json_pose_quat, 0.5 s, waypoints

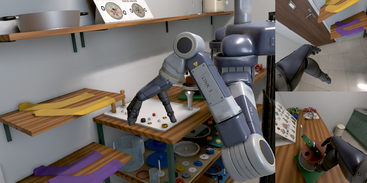R 243 -691 188, 26 -46 -85, -87 -48 0, 46, tips 15 6 122, 15 89 124, 6 44 74, -10 40 66, -21 39 60. L 322 350 282, 0 0 -100, -100 0 0, 96, tips 15 12 123, 21 -106 124, 4 -106 125, -13 -107 122, -28 -104 102. Base. Camera 177 1030 567, 25 -93 -27, -97 -23 -9
{"right": {"position": [0.243, -0.691, 0.188], "rotation": [0.139, 0.828, -0.489, 0.236], "gripper": 0.046, "thumb": [0.015, 0.006, 0.122], "index": [0.015, 0.089, 0.124], "middle": [0.006, 0.044, 0.074], "ring": [-0.010, 0.040, 0.066], "little": [-0.021, 0.039, 0.060]}, "left": {"position": [0.322, 0.350, 0.282], "rotation": [0.001, 0.707, -0.707, -0.001], "gripper": 0.096, "thumb": [0.015, 0.012, 0.123], "index": [0.021, -0.106, 0.124], "middle": [0.004, -0.106, 0.125], "ring": [-0.013, -0.107, 0.122], "little": [-0.028, -0.104, 0.102]}, "base": [0.000, 0.000, 0.000]}

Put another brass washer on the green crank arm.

{"right": {"position": [0.291, -0.576, 0.158], "rotation": [0.055, 0.934, -0.309, 0.173], "gripper": 0.025, "thumb": [0.016, 0.019, 0.106], "index": [0.016, 0.074, 0.108], "little": [-0.021, 0.039, 0.059]}}
